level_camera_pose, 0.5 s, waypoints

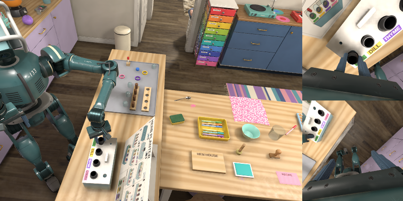R -491 706 460, 0 100 0, -67 0 -74, 110. L -203 974 614, -1 100 1, -88 -1 -48, 30. Base. Camera 1084, 5 72 69, 100 -7 0
R377676365500600500433500426110 L449743403499600501412499452030 B500500500

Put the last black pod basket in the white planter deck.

L449747403499600501412500452027
